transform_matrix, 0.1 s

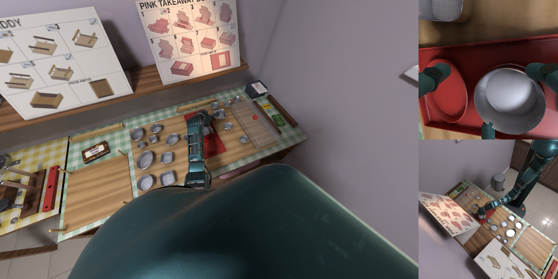R 496 -385 61, 19 -29 -94, -51 79 -34, 100, tips 0 -59 152, 50 29 152, -51 29 152. Base. Head -42 59. Camera 80 -46 772, 38 -35 -85, -68 -74 0
matrix: -0.836 -0.515 0.189 0.496 -0.549 0.785 -0.287 -0.385 -0.001 -0.343 -0.939 0.061; gripper: 0.100; thumb: 0.000 -0.059 0.152; index: 0.050 0.029 0.152; middle: -0.051 0.029 0.152
base: 0.000 0.000 0.000
head: -0.741 1.025

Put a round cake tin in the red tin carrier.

matrix: -0.836 -0.515 0.189 0.496 -0.549 0.785 -0.287 -0.385 -0.001 -0.344 -0.939 0.063; gripper: 0.115; thumb: 0.000 -0.069 0.152; index: 0.056 0.033 0.153; middle: -0.056 0.033 0.153
